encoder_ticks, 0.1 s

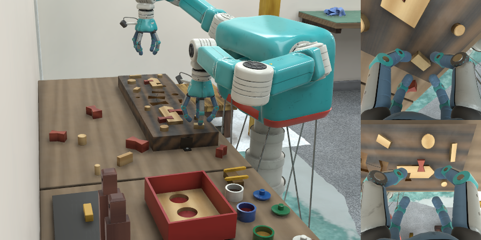R joints 104 101 -81 127 -66 93 9, 341 -384 183, -1 0 -100, -79 -61 1, 60, tips 0 -36 123, 36 0 123, 0 37 124, -37 0 124. L joints 84 48 -65 128 -88 94 -13, 339 115 79, 1 0 -100, -33 -94 0, 44, tips 0 28 123, 29 0 123, 0 -29 123, -29 0 123. Torso joints 318. Base. Camera 938 1355 599, -37 -86 -36, -92 39 3
3237,3198,1122,3487,1294,3102,2155,60,0,-36,123,36,0,123,0,37,124,-37,0,124,3000,2599,1311,3505,1047,3112,1904,44,0,28,123,29,0,123,0,-29,123,-29,0,123,318,0,0,2048

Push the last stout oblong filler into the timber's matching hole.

3236,3197,1122,3487,1294,3102,2155,60,0,-37,123,37,0,124,0,37,123,-37,0,123,3000,2597,1308,3501,1045,3112,2021,35,0,25,123,24,0,123,0,-24,123,-25,0,123,318,0,0,2048
